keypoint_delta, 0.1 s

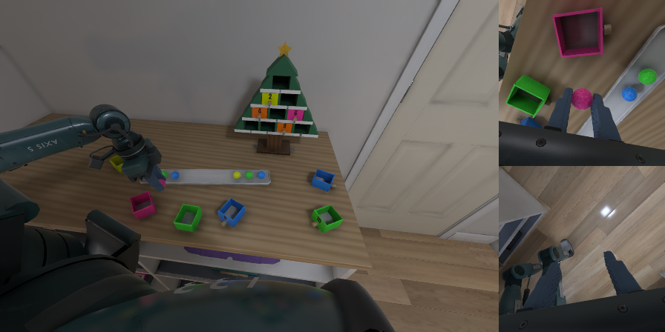R 474 370 -70, 0 100 -1, 76 0 -65, 60. L -262 402 360, 17 98 4, -21 0 98, 26. Base. Head 26 43. Camera 487, 0 68 73, 100 0 0

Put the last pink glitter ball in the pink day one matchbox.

R500500500 L460498470482501498501501514 B500500500
